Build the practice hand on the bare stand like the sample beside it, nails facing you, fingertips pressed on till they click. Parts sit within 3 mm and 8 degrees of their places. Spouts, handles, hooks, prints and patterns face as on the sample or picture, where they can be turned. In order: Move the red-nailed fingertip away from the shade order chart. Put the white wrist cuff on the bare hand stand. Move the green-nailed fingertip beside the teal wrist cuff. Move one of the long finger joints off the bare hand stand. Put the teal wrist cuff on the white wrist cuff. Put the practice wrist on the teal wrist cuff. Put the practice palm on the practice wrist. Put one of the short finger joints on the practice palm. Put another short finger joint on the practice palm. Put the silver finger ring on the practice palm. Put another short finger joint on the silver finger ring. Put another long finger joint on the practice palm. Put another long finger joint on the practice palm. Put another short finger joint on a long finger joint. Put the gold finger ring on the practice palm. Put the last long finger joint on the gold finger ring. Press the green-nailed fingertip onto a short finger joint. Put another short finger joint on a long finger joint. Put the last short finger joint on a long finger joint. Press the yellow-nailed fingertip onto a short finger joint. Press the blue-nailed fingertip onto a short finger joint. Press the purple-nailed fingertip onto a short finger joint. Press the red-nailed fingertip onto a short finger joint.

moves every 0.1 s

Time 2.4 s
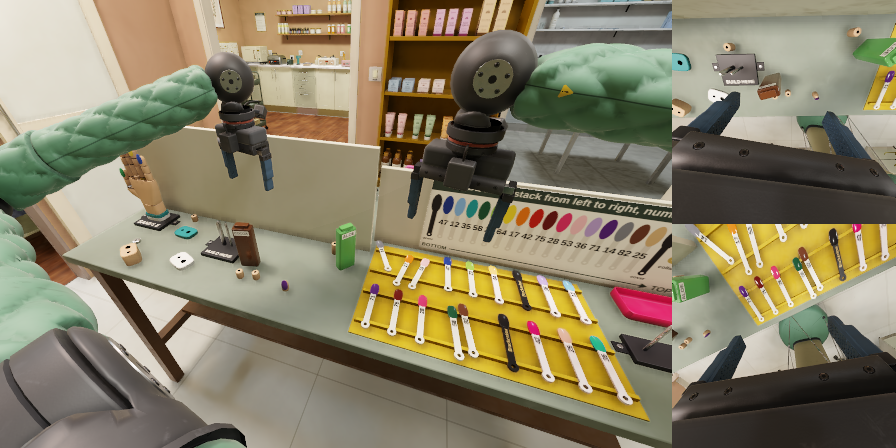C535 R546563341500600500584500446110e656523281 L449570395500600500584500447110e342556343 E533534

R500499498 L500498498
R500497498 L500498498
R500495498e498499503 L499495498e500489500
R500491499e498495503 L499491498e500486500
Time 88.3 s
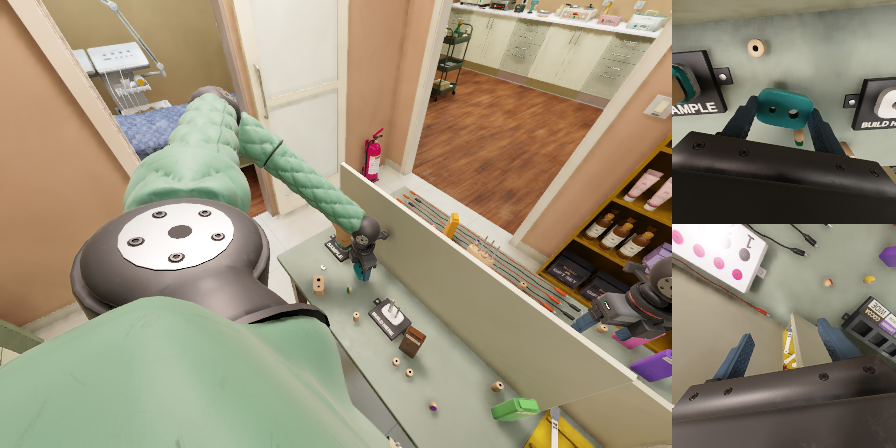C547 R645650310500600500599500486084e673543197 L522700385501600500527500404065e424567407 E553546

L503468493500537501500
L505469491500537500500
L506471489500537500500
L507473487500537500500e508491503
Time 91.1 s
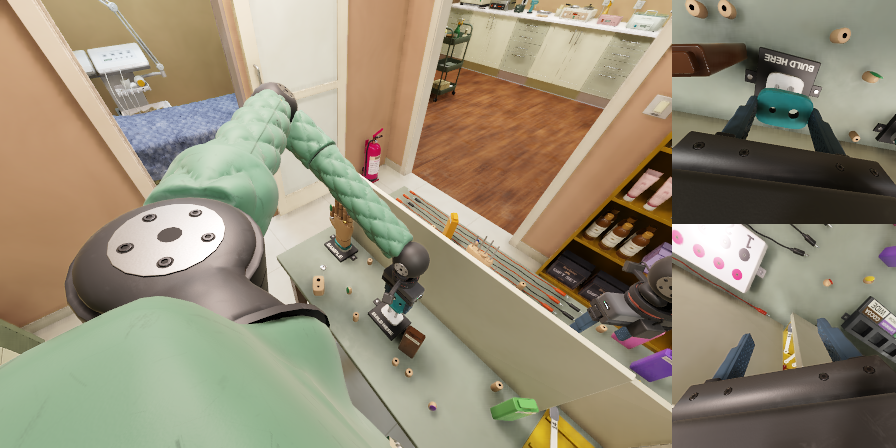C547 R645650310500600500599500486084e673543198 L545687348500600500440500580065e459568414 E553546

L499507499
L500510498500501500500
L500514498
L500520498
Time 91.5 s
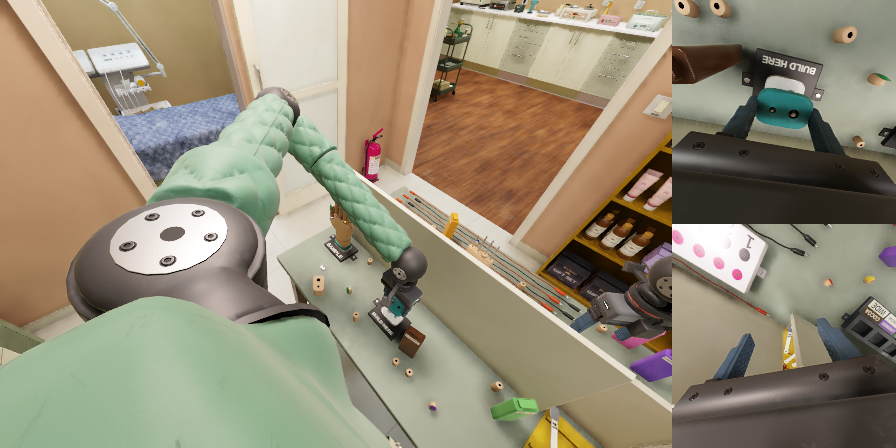C547 R645650310500600500599500486084e673543198 L545692347500600500440500580065e461571414 E553546

L500524499
L499525499
L499522499
L500516498
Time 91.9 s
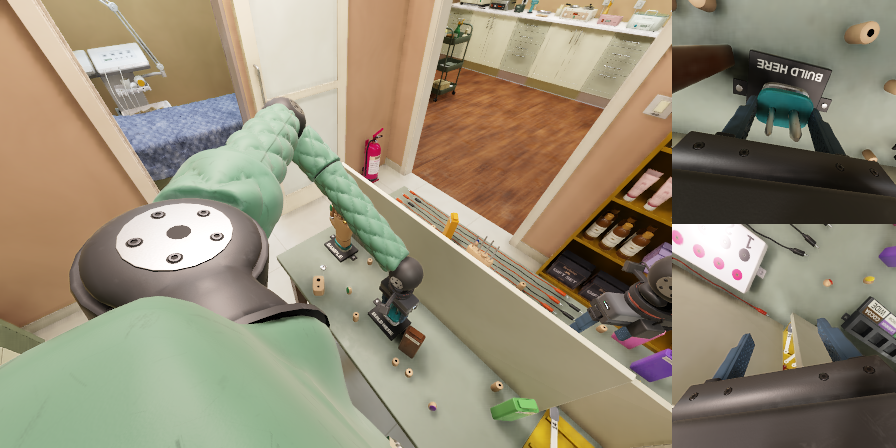C547 R645650310500600500599500486084e673543197 L544703347500600500440500580065e464576413 E553546

L500510499e511505499
Le508501500
L500499499
hold
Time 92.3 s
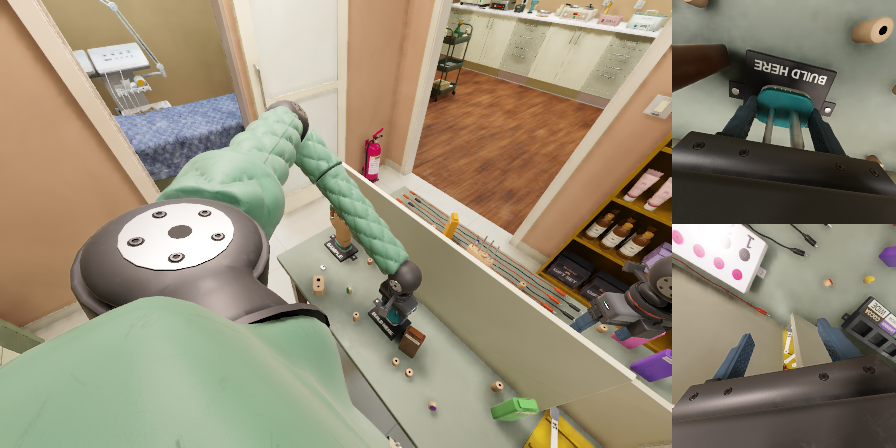C547 R645650310500600500599500486084e673543197 L544706348500600500440500580065e465578412 E553546

hold
R498499507500503500514 L499499498500500500519
R496499518500506500500
R494499531500508500500
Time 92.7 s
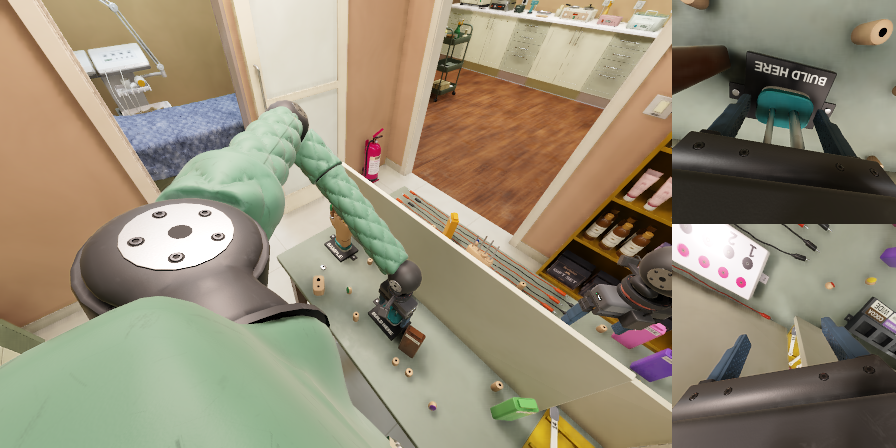C546 R644650314500600500598500482094e672543202 L544706348500600500440500580084e465578413 E553546

R492498541500511500500 L500498500
R490499548500514500500e489508552 L500490499
R490499551501515499500e487509553 L500480499
R489497552501515499500e484511555 L499467498
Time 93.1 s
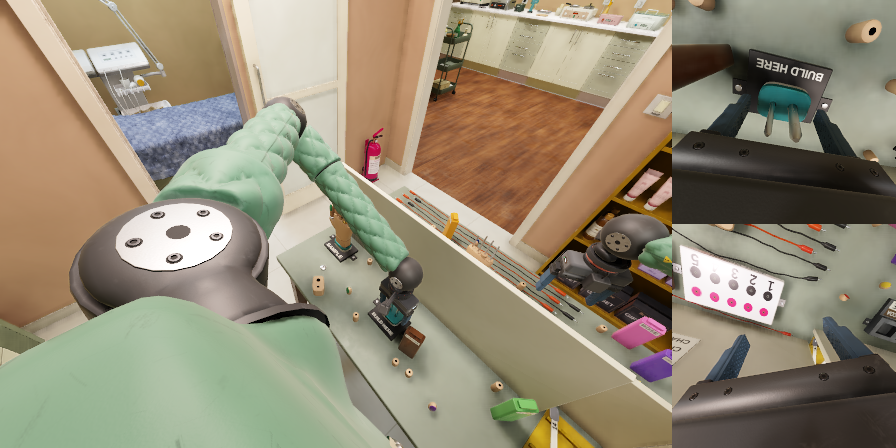C547 R640651337500600499592500461098e668546220 L544701347500600500440500580084e464576412 E553546

R489497553501515500500 L499456498501499500500
R490500550501514500500 L495458499500497500500
R490498552501515500500 L490461502500493500500
R490498552500514499500e474512554 L477473508500489500500
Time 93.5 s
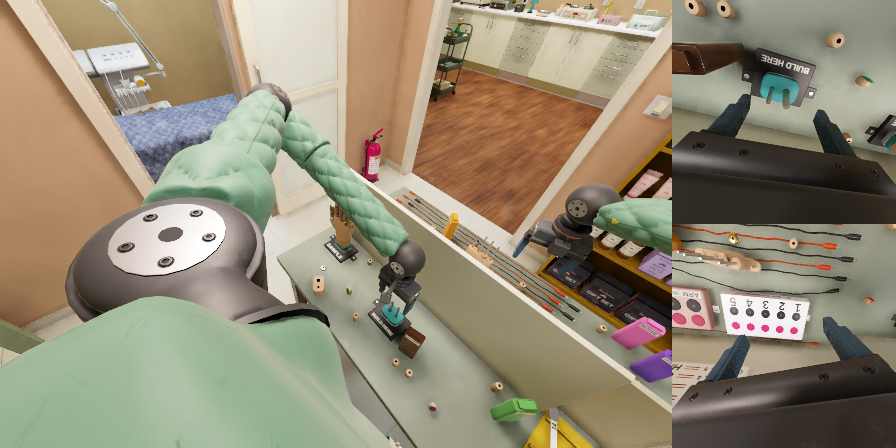C547 R636651357500600500583500444098e661550240 L542686348500600500436500577084e455568413 E553546

R489499554500515500500e470513554 L464480515500485500500
R489498553501515500500 L456488519500483500500
R490498551501514499500 L454492519500482500500
R491502549501514499500 L454495518500482501500e440498483
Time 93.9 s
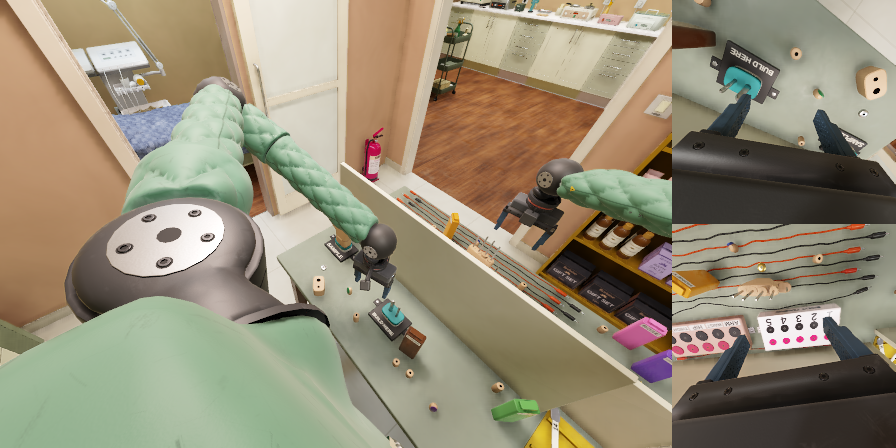C547 R632650380500600499568500427098e649553260 L526680355501600500420501560084e429563408 E553546

R492507545501514500500 L454497518500482501500
R495519532501513500500 L455498518501483500500
R498529519501511499500 L455498519501483500500
R500528506500506499500 L455499518500483500500
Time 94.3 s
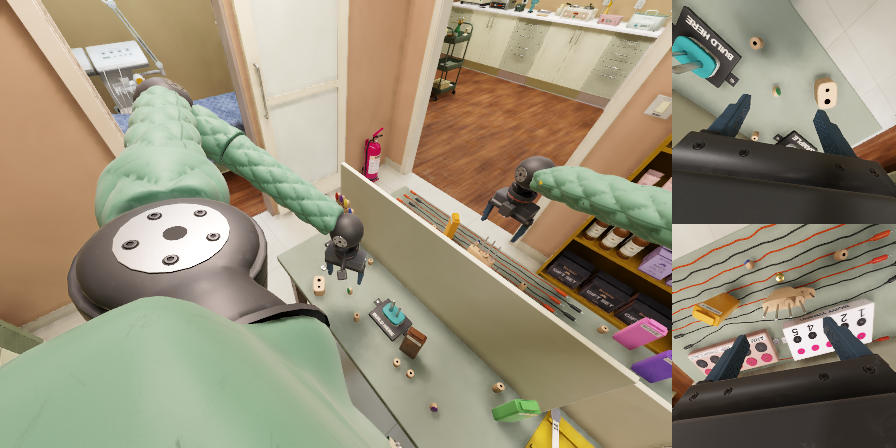C547 R630658395500600500553500415098e638562274 L507679364500600500407500536084e403560397 E553546

R501519500501502500500 L456502518500483500500
R501509498501501500500 L458512517500483501500
L463522515500483501500
L474531511500484500500
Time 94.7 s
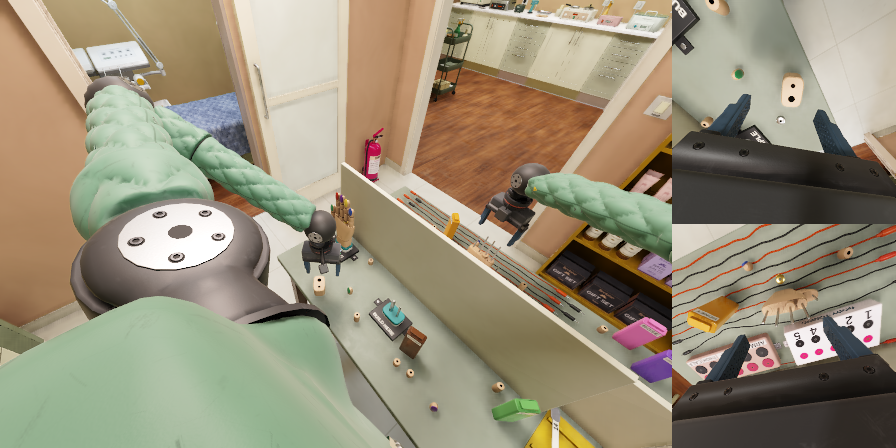C547 R630664396500600500551500414098e637565276 L487686373500600500400500508084e387557388 E553546

L485536506501485500500
L495530501501491500500
R500499498 L499521499500496500500
L500509498
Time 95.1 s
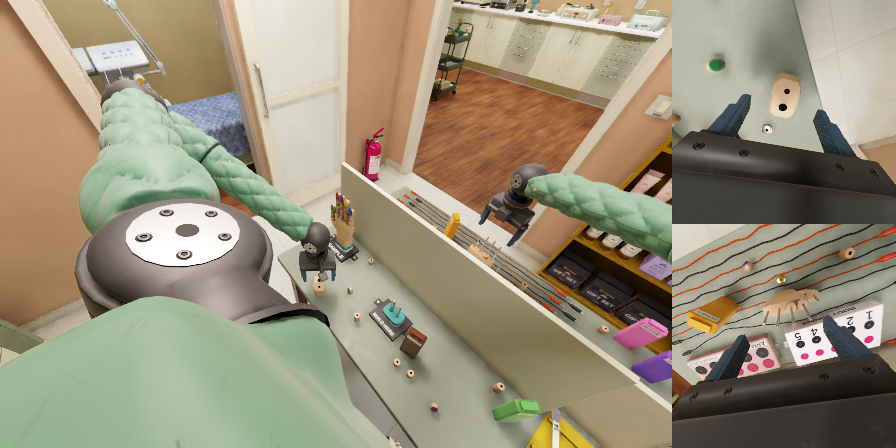C547 R630664396500600500551500414098e636566275 L485697373500600500400500497084e391559391 E553546

hold
hold
hold
hold
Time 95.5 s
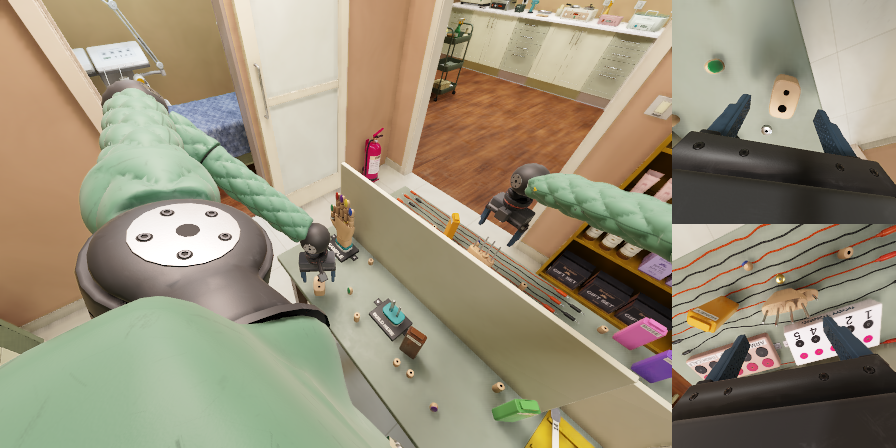C547 R630664396500600500551500414098e637565275 L485698373500600500400500496084e391560391 E553546

hold
hold
R500499499 L501499499
hold
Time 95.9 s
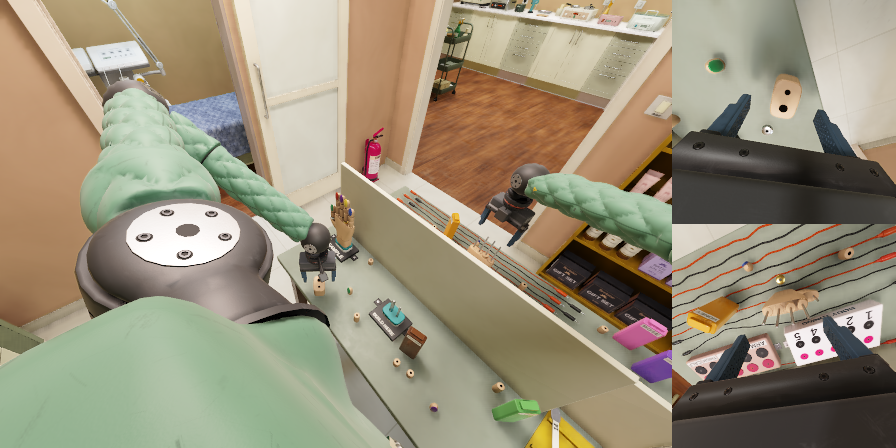C547 R630664396500600500551500414098e636565275 L485698374500600500400500497084e392560391 E553546

hold
hold
L499505499500500500475
L499513499
L499518499
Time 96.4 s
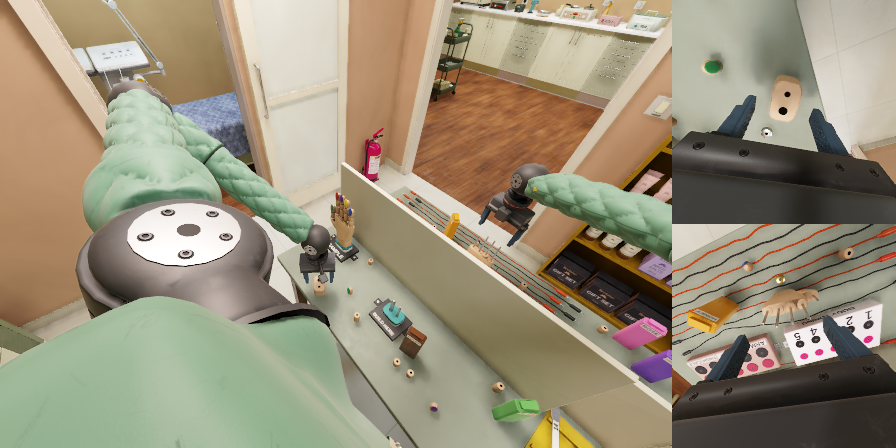C547 R630664396500600500551500414098e637566276 L485701374500600500400500497061e394561393 E553546

L500519499
L500517498
L499514498
L499507498
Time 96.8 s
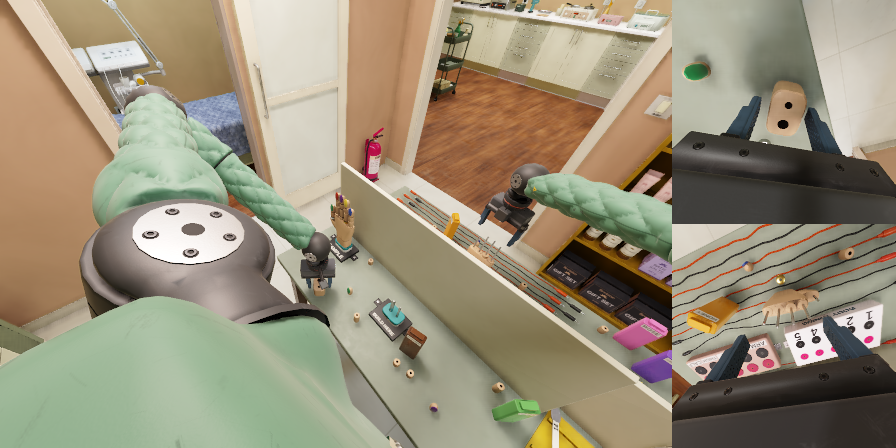C547 R630664396500600500551500414098e636565275 L485709374500600500400500496059e399564395 E553546

hold
hold
hold
hold
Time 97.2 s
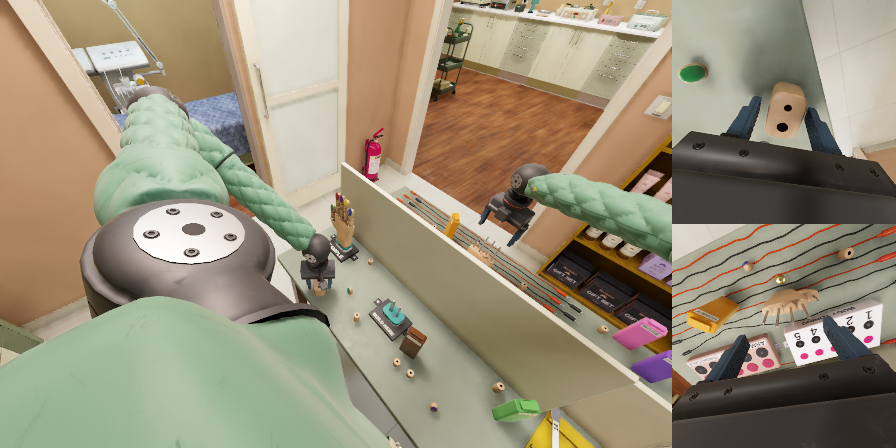C547 R630664396500600500551500414098e636565275 L485710374500600500400500496059e399564395 E553546

L499499498
hold
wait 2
L500498499501500500460
L500498499501500500460
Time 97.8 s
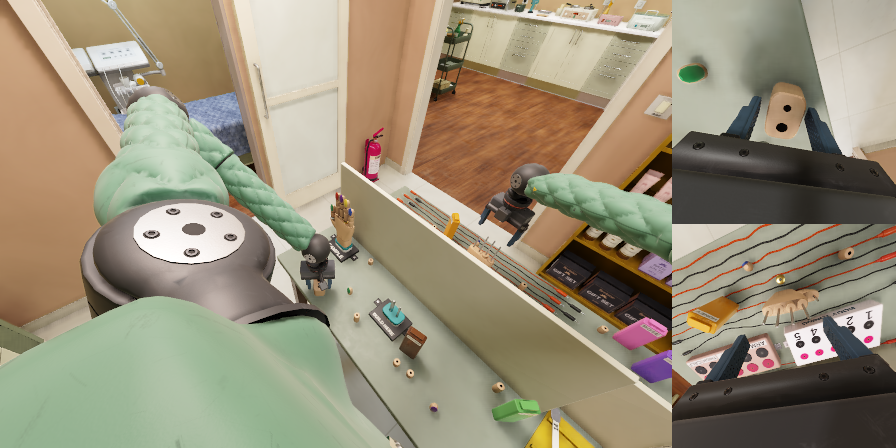C547 R630664396500600500551500414098e636565275 L485710373500600500400500496059e399564395 E553546

L500499498500500500460
L499499498500500500462
hold
hold
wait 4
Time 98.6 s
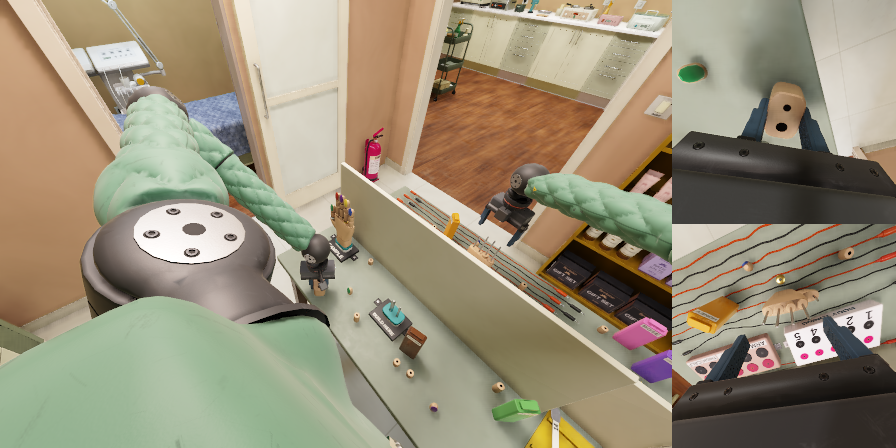C547 R630664396500600500551500414098e636565275 L485710373500600500400500496038e399564395 E553546

L500494499
L500485499
L502472497500498500500
L504459496500494500500
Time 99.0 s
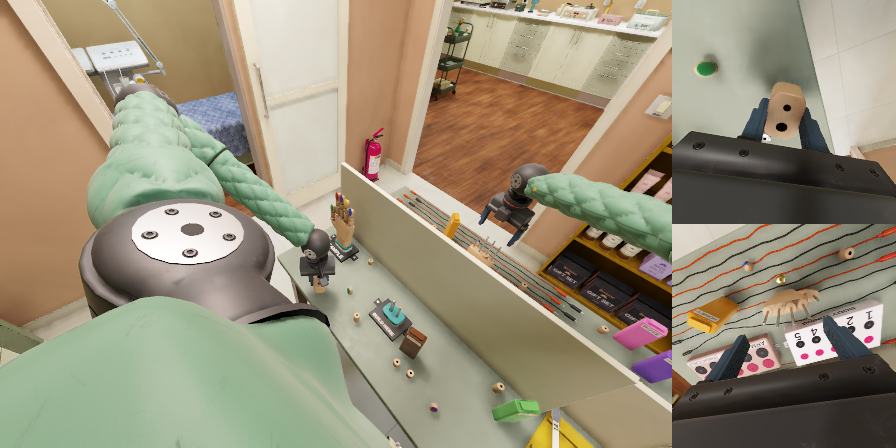C547 R630664396500600500551500414098e636565275 L485702373500600500400500494038e395562393 E553546

L511452494500491500500
L519450489500490500500
L529456485500490501500
L537463482500489501500
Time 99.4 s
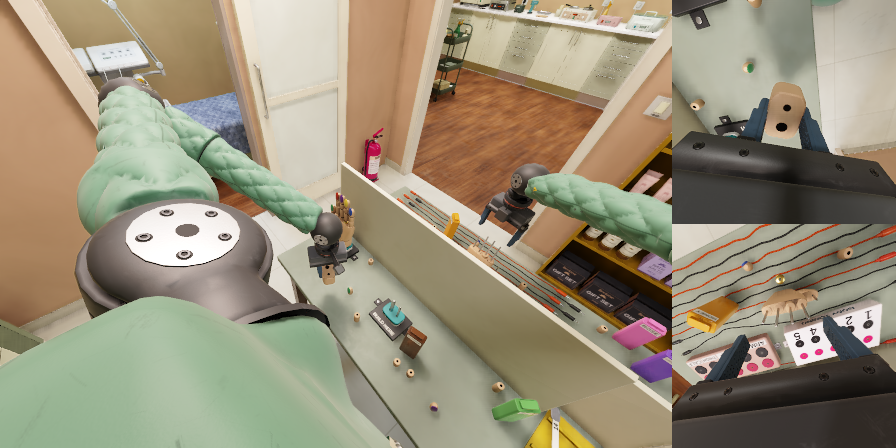C547 R630664396500600500551500414098e637566276 L493684370500600500402500481038e391558391 E553546

L543471480500489500500
L546477479500489500500e543508525
L548482477500489500500
L549486476500489500500
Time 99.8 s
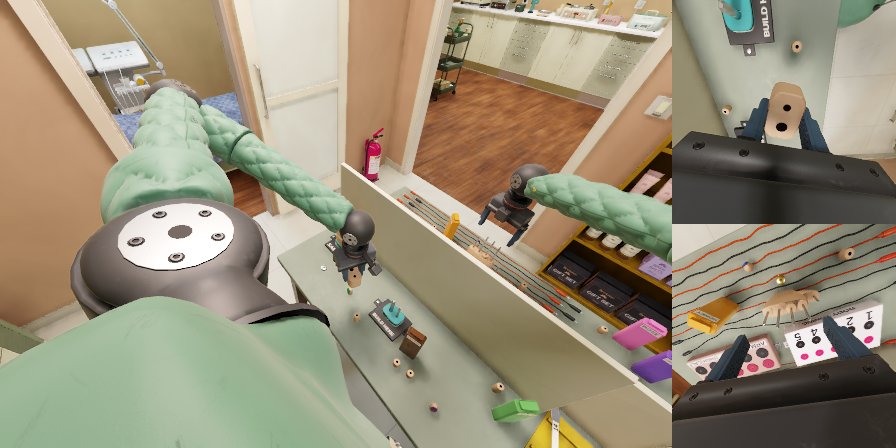C547 R630665396500600500551500414098e636566275 L515674360499600500407499463038e407562400 E553546

R499498497 L550490474500489499500
L551492475500489499500e565513521
L549497476500490500500e566511519
L547501478500490500500
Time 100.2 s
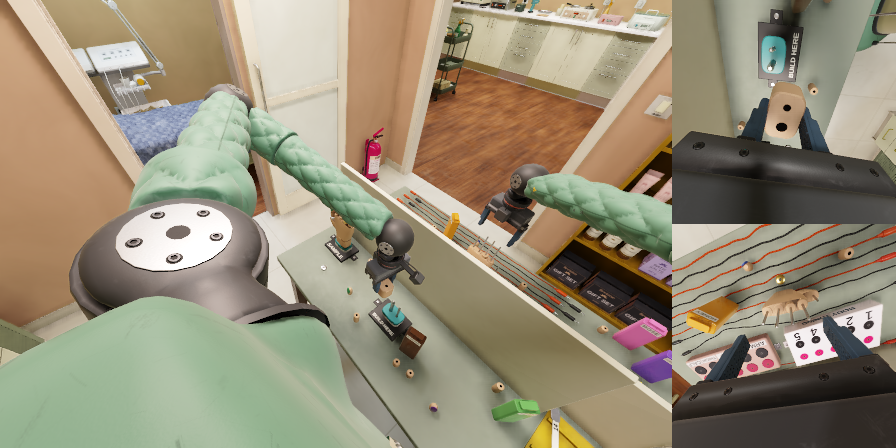C547 R630664396500600500551500414098e636565275 L536672350500600500414500449038e433567409 E553546

L539510481500490499500
L522521488500492499500
L510526493500494500500
L502523497
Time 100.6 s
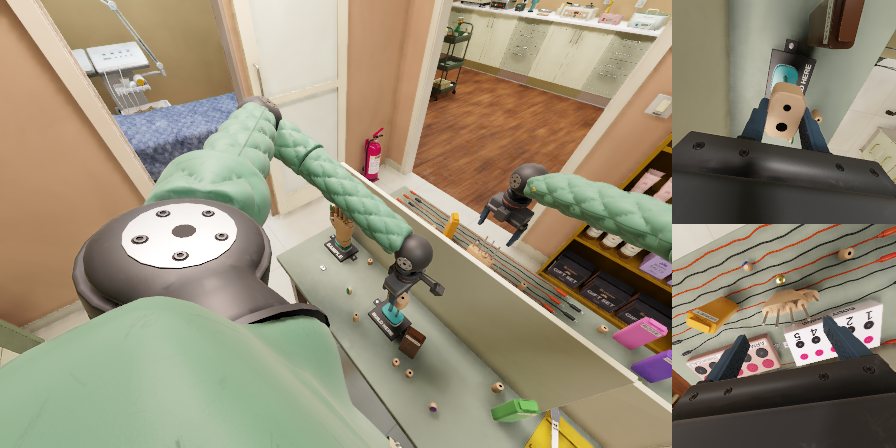C547 R629664396500600500551500414098e635565275 L545681346500600500420500440038e449575411 E553546

L499515498
hold
L500500498
hold
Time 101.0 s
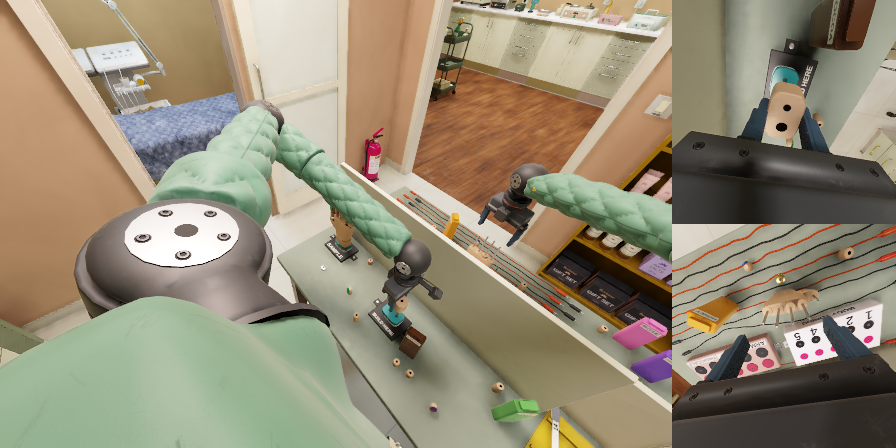C547 R629664396500600500551500414098e636565275 L545684346500600500420500440038e450577410 E553546

hold
R500507498 L501502499
R499516497 L501506499
R499526497 L500507499
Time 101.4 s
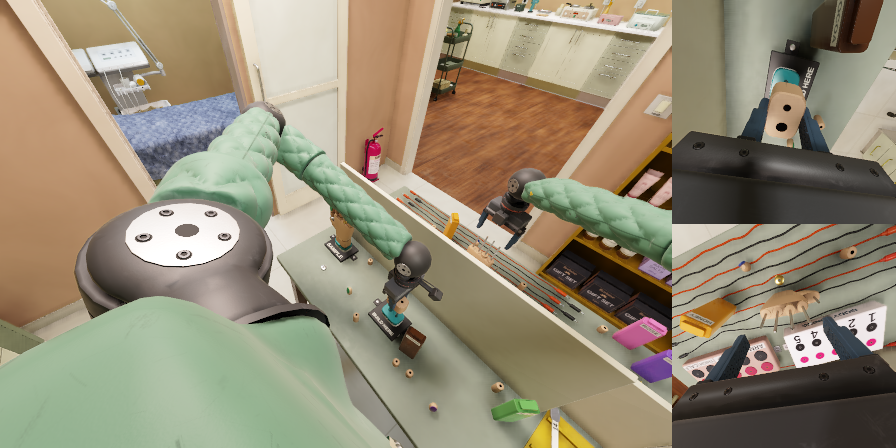C547 R629669396500600500551500414098e635568276 L545686346500600500420500440038e451578411 E553546

R500530498 L499508499
R500532498 L499514499e506505500
R499531498 L500520498e510507500
R500525498 L500523498
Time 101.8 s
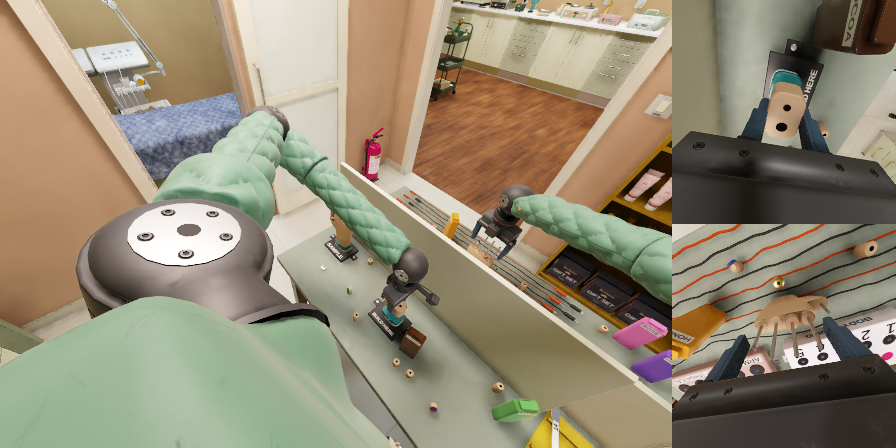C547 R629684396500600500551500414098e631577277 L545693346500600500420500440038e453580410 E553546

R500517498 L500523498
R499508498 L499518498
L499511498
L500504499
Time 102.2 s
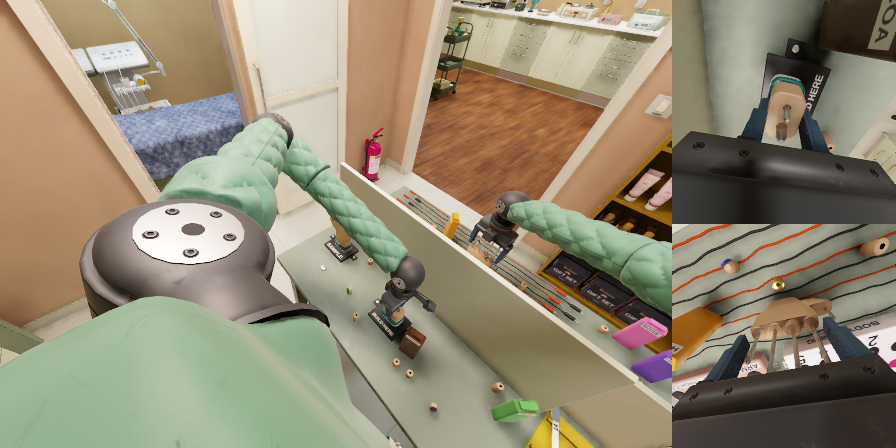C547 R629687395500600500551500414098e629580278 L545700346500600500420500440038e455584409 E553546

hold
hold
hold
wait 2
R499497498
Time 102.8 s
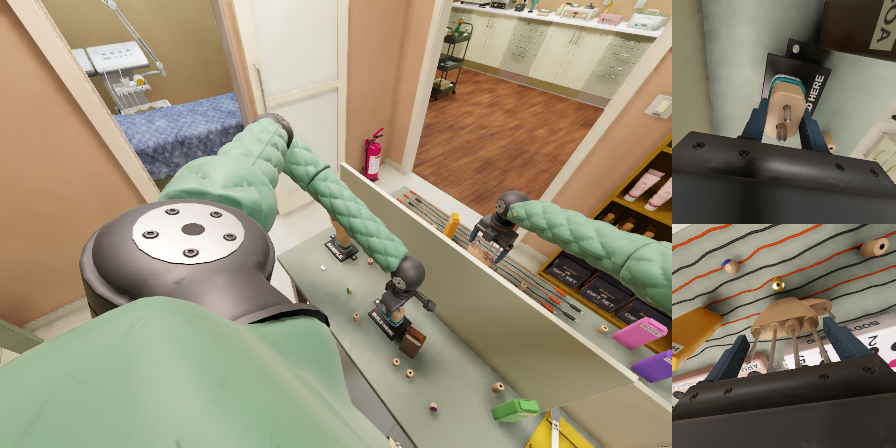C547 R629687396500600500551500414098e629580278 L545700346500600500420500440038e455584409 E553546

hold
hold
hold
R500498498500500500460 L499499498500500500519
R500498498500500500460
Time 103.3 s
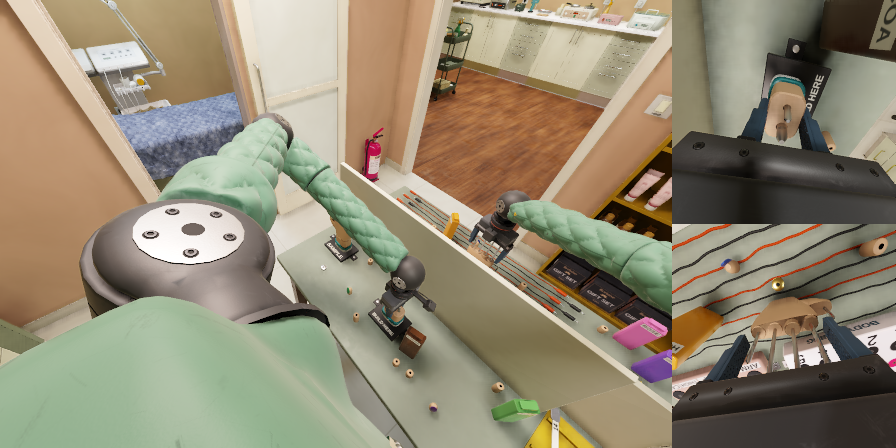C547 R629687396500600500551500414098e629580278 L545700346500600500420500440048e455584409 E553546

R499498498500500500460
R499497498500500500460
R500497498500500499490
R500497498501500500490
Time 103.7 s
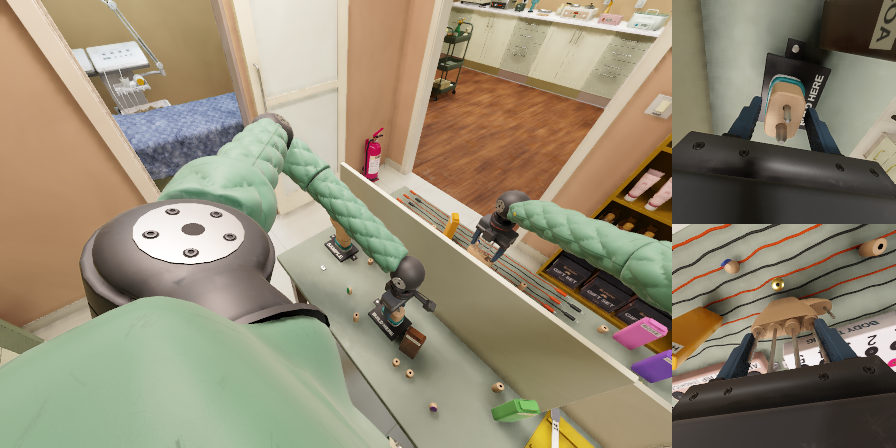C547 R629687395500600500551500414078e629580278 L545700346500600500420500440057e455584409 E553546

R499498498501500500490
hold
R499498499 L500494499
L500485499
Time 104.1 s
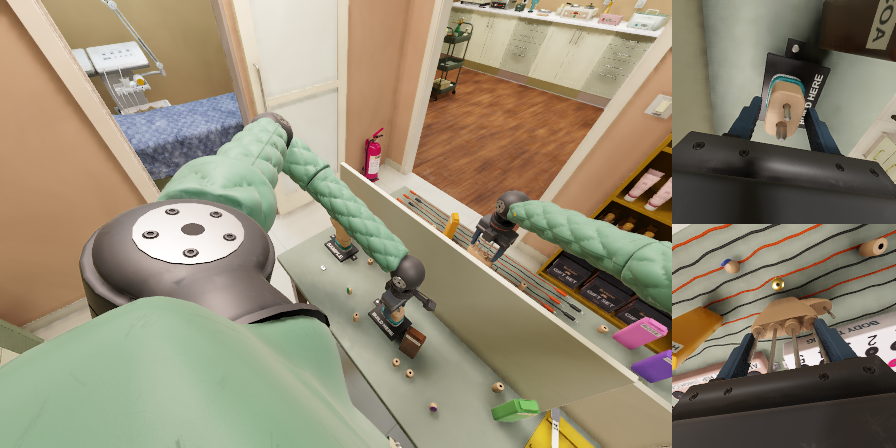C547 R629687396500600500551500414078e630580278 L545699346500600500420500440057e455584409 E553546

L500472498
L500460499e493480504
L500450499500502500500e491476504
L501446499500504499500e488474504
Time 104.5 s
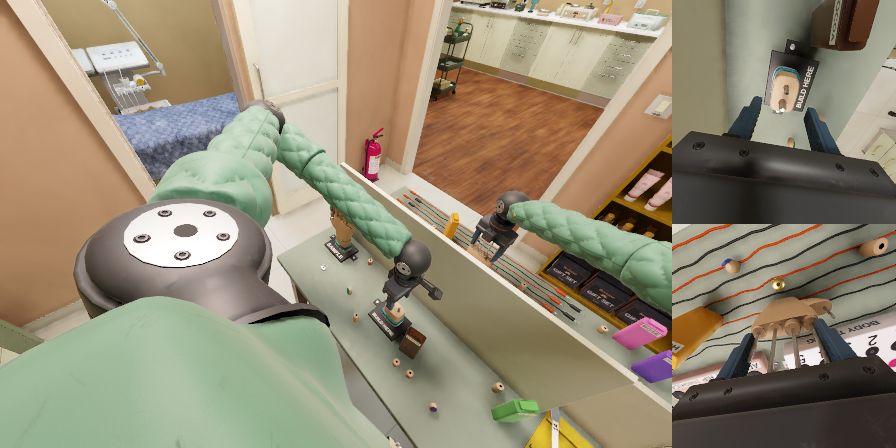C547 R629687396500600500551500414078e630580278 L545681346500600500419500441057e451577411 E553546

L501443500499505499500
L502443502499506500500
L504444505499506500500
L505446507499505500500
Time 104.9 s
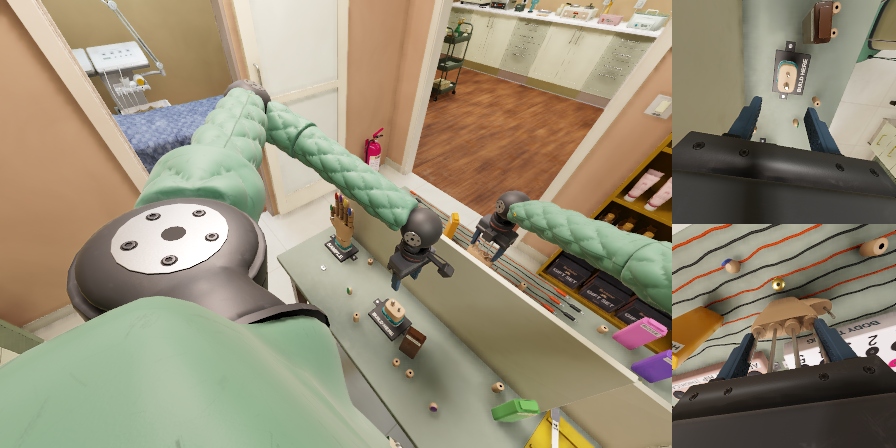C547 R629687396500600500551500414078e630580278 L547657349501600498414500448057e444566411 E553546

L507446509499505500500e491476501
L508447512500505500500e493475501
L510447516500506500500
L512450519499506500500
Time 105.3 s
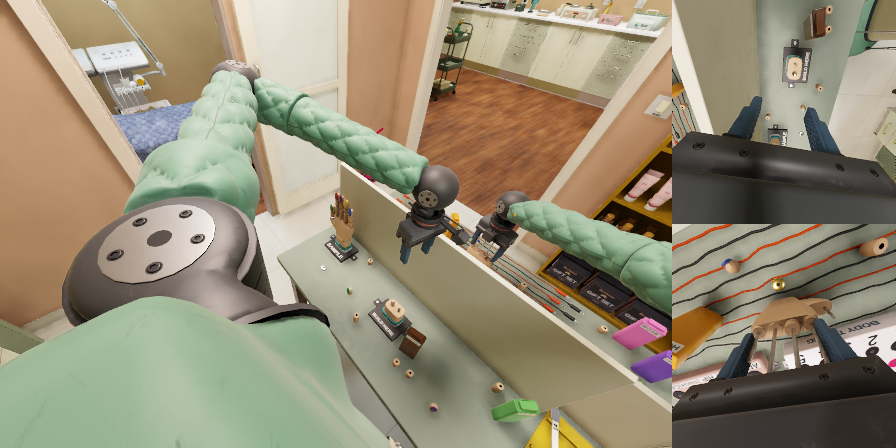C547 R629687396500600500551500414078e630580278 L550638354501600498411500455057e440556411 E553546

L515452524499505500500
L517457529499505500500
L520464533499505500500
L523469538499505499500e508489501
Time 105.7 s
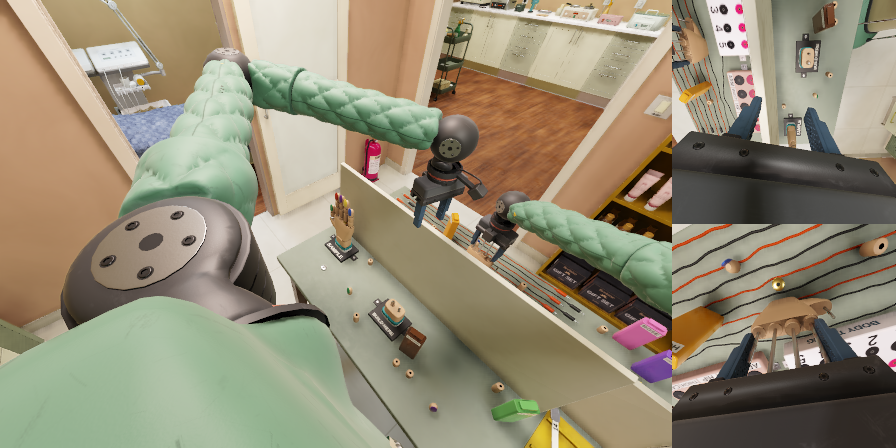C547 R629687396500600500551500414078e630580278 L557619367501600495408500462057e439550411 E553546

L524477540500506499500e512492502
L525483543500506500500e515494503
R500493498 L526490545500505500500
R500484498 L527495546500505500500
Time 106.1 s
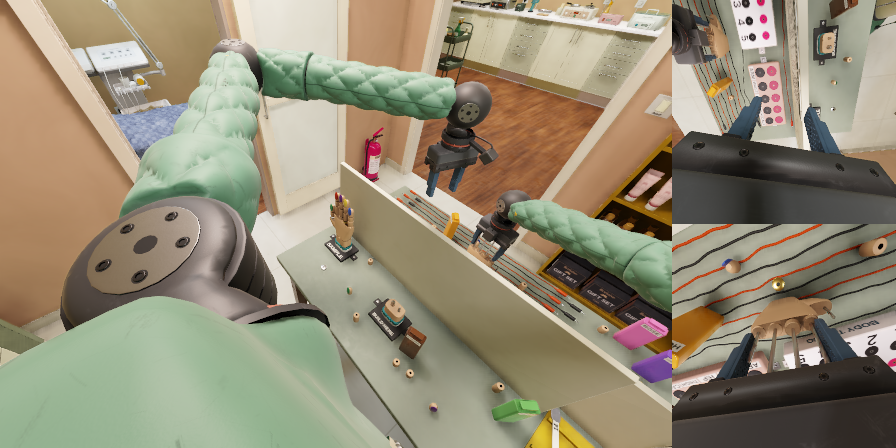C547 R629686395500600500551500414078e630580277 L569612389501600494404500471057e443546412 E553546

R499471498500504500500 L527500546499505499500
R498459498500511500500e499481506 L526503545499505499500e527502503
R499448497500518500500 L526505545500506499500
R498443496500521500500 L526507545501506499500
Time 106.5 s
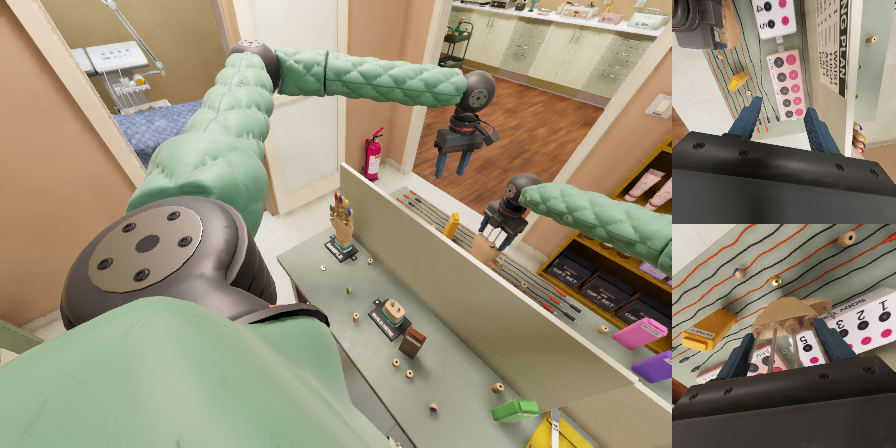C547 R629669395500600500534500406078e635568275 L581614409502600492402500479057e452547412 E553546

R496443496500523500500 L526513544500505500500
R495443495500523500500 L525517543500505500500e538509501
R493443495500523500500 L524523542500505500500e540510500
R491444494500523500500 L522527539500505499500e540514500
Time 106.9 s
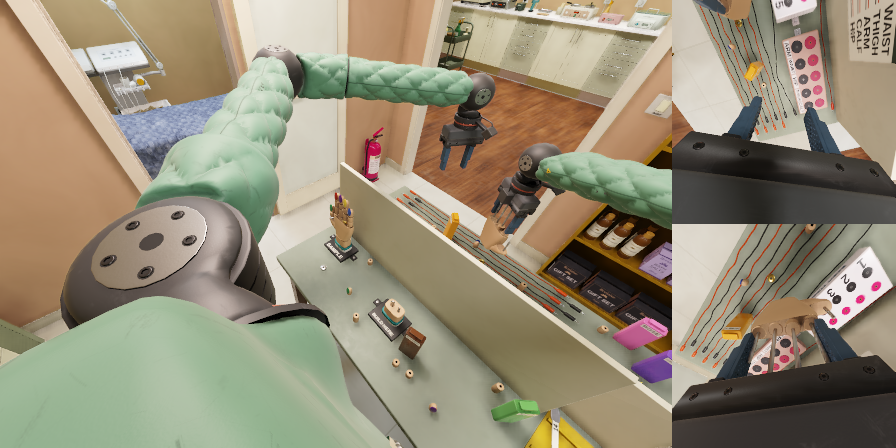C547 R626645393500600500500500400078e639553272 L591623428501600490401499486057e464549413 E553546

R488444492500523500500 L521533536500506499500
R486445490500523500500 L518537532500506500500
R483446489500523501500e497473501 L515542527500505500500
R480446487500523501500e496471501 L513548522500505499500
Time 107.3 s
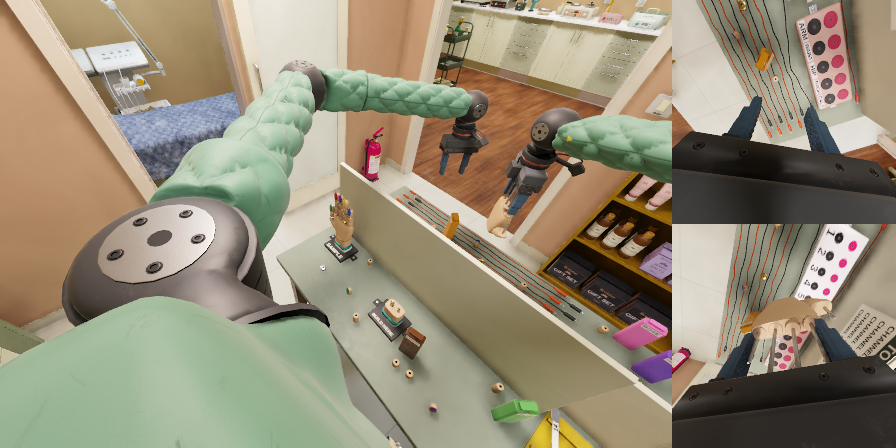C547 R619623390500600500466500406078e641537267 L599640442500599488400499495057e477556413 E553546

R477450484500523500500 L510551516501505499500
R472453482500523500500 L507552512501505500500e537530492
R467457480500523500500 L504554507500506500500e536532491
R463462477500523500500 L503555503500506500500e533534489
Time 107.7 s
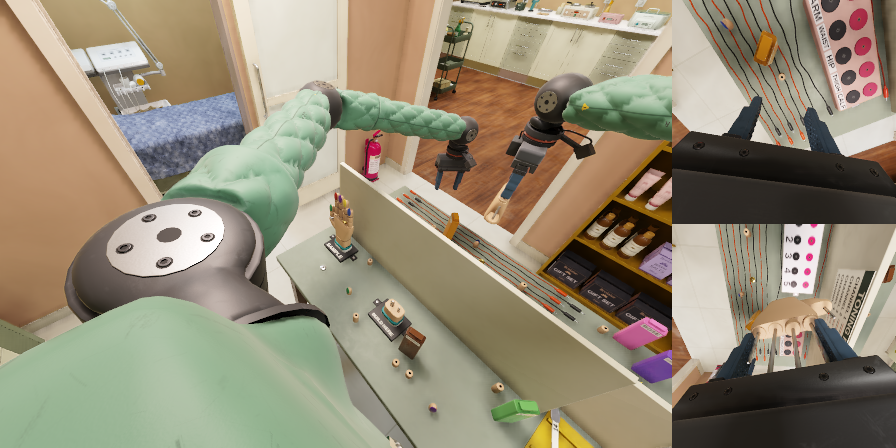C547 R607605382500600500437501422078e642521263 L602662447499599487400500503057e486566411 E553546

R460469475500523500500 L501556501500505500500e533536488
R456475473500523500500 L500556499500505500500e531537486
R454483472500523501500 L499552498500505500500e530537485
R452489472500523501500 L499548498500505500500e531535484
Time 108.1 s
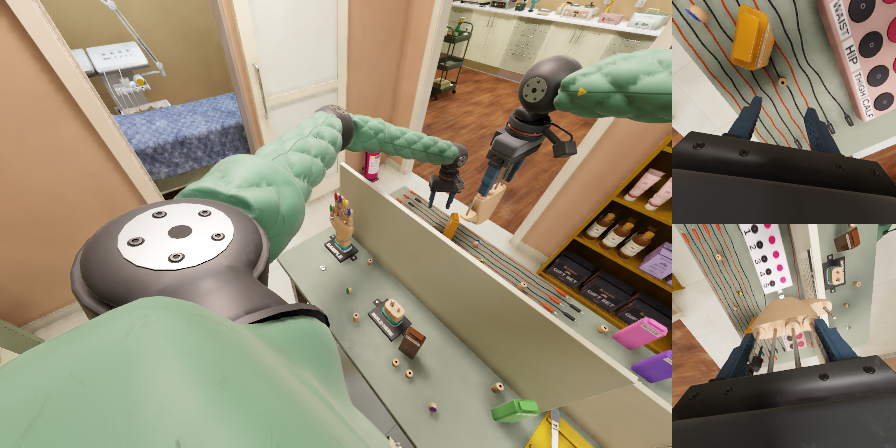C547 R591597373500600501416501445078e640508259 L602684448498599487400500510057e494579407 E553546

R452495472499523500500 L499540498500504500500e531531485
R452499471499523500500 L499527498500502499500
R451502471500523501500 L500515498
R453505471500522500500e486490511
